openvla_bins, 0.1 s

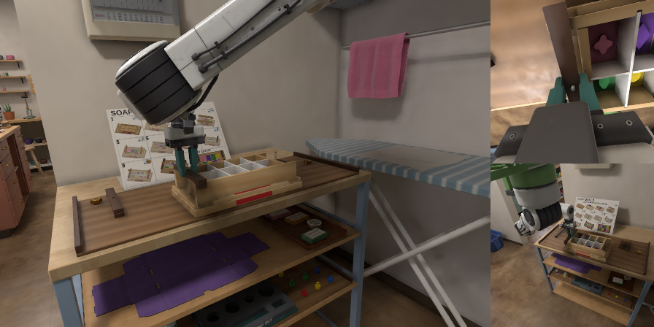R -157 20 785, 5 96 26, 86 -18 49, 25. Base. Camera 1162, -5 -96 -26

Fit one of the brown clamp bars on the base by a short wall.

128 128 128 128 128 128 94 128 128 128
